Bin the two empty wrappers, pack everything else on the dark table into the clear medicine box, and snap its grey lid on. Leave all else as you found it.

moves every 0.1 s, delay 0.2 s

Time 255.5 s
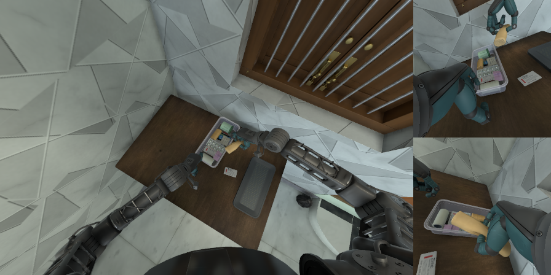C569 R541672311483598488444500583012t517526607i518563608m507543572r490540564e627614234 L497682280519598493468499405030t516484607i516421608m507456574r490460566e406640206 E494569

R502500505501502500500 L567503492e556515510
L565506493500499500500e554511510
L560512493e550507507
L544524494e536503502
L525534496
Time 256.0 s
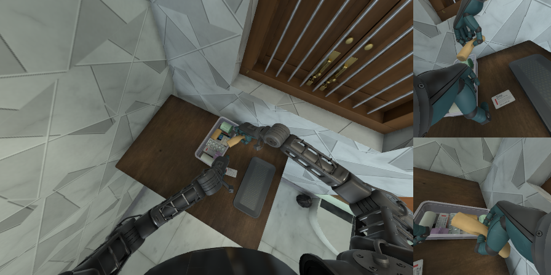C569 R542672315483598490448500585012t517526607i518563608m507543572r490540564e626614235 L532686276520598492469498405030t516484607i516421608m507456574r490460566e434648211 E494569

L508537499
L502530499500500499500
L500517500
hold
hold
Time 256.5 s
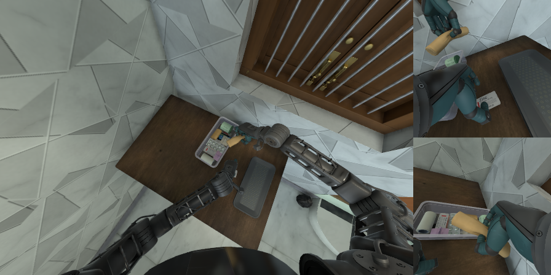C569 R542672315483598490448500585012t517526607i518563608m507543572r490540564e627614235 L537699276520598492469498405030t516484607i516421608m507456574r490460566e440648210 E494569

hold
hold
L499510500
L499519501
L499524501
L500522501
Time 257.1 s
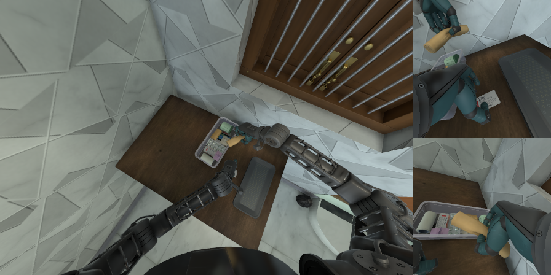C569 R542672315483598490448499585012t517526607i518563608m507543572r490540564e627614235 L536702276520598492469498405030t516484607i516421608m507456574r490460566e440648210 E494569

L499520501
L499517500t501496500i501506500
L500511500t500495500i501510500
L501506500t501495500i501506500
L500503500t500496500i500505500
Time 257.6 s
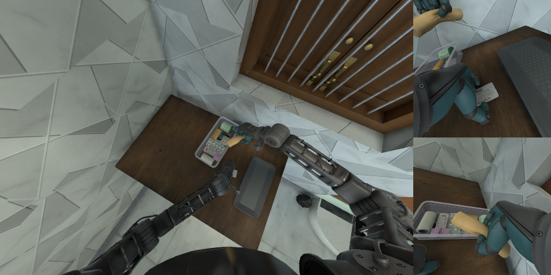C569 R542672315483598490448499585012t517526607i518563608m507543572r490540564e627614235 L536712276521598492469499405024t516481607i517427608m507456574r490460566e442648210 E494569

L499503499i500502500
L499503499t500498500
Lt500498500
Lt500499500i500501500
Lt500498499i500503499m500500497r500500498
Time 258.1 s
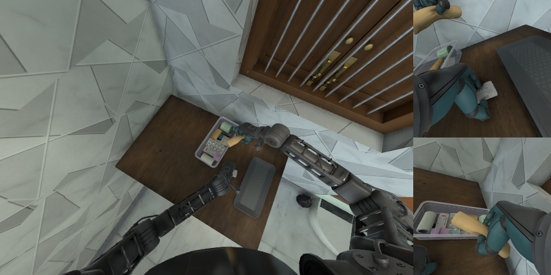C569 R542672315483598490448499585012t517526607i518563608m507543572r490540564e627614235 L536713276521597492469499405019t517478606i517431607m507456574r490460566e442648210 E494569

Lr500500497
Lt500498500i500502500m500500497r500500497
Lm500500497r500500497
Lm500500497r500500497
L500500500t500499500m500500497r500499498
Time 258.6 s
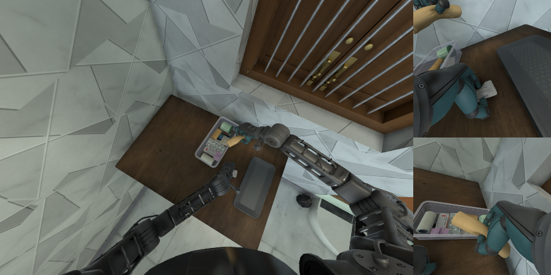C569 R542672315483598490448499585012t517526607i518563608m507543572r490540564e627614235 L536713276521597492469499405015t517476606i517434607m507456571r490460563e442648210 E494569

L500498500m500500499
L500491500e496500503
L499482500i500499500m500500501r500500501
L500471500m500500502
L500460500r500501502
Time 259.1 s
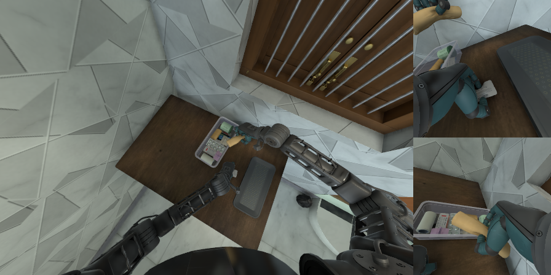C569 R542672315483598490448500585012t517526607i518563608m507543572r490540564e627614235 L536710276520598492469498405014t517475606i517434607m507456568r490459561e441648210 E494569

L499453503t500501500m500500502
L495451510
L489459523500503500500r500500501e491496521
L480472539500508500500t500499500
L473485553500511501500t500498500i500501500m500500499r500500499
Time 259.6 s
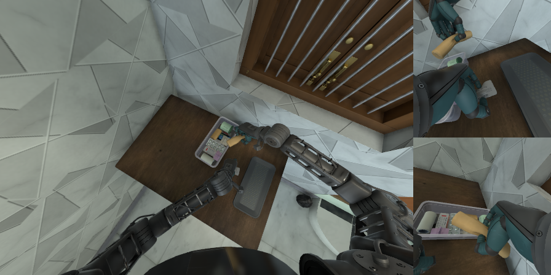C569 R542672315483598490448499585012t517526607i518563608m507543572r490540564e627614235 L534688280521597492468499405016t517475606i517433607m507456571r490460563e438647213 E494569

L469494559500511500500
L470499558500511500500m500500498r500499498
L470501556500510500500i500502500
L475500548500509500500
L481500536500506499500t500501500m500500501r500500501
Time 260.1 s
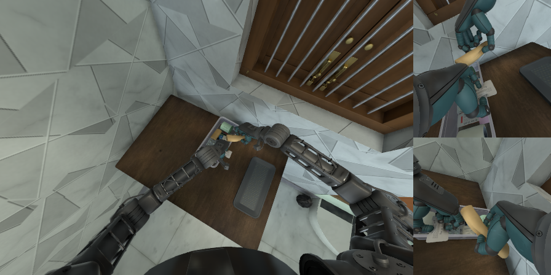C569 R542672315483598490448499585012t517526607i518563608m507543573r490540564e627614235 L521684304518598489452499412013t517474606i517434607m507456569r490459561e429640233 E494569

L490500521500504499500i500501500
R500500499t501500500 Lm500500502r500501502
L500500502i500497500
hold
Lm500500501r500500501
